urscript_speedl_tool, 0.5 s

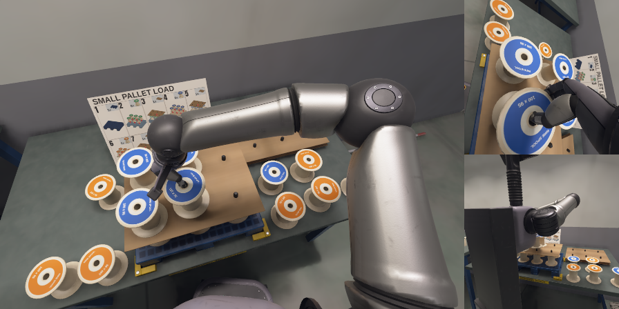R -135 467 236, 31 94 -12, -83 33 46, 18, tips 12 21 105, 18 53 105, 3 49 105, -11 46 102. Base. Camera 758, 0 82 57, 100 0 0

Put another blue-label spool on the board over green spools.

speedl(in_tool([0.005, 0.000, 0.013, -0.02, 0.01, 0.00]), a=5)
rq_move(246)
set_thumb([0.000, 0.000, 0.000])
set_index([0.000, 0.000, 0.000])
set_middle([0.000, 0.000, 0.000])
set_ring([0.000, 0.000, 0.000])
set_base([0.000, 0.000, 0.000])
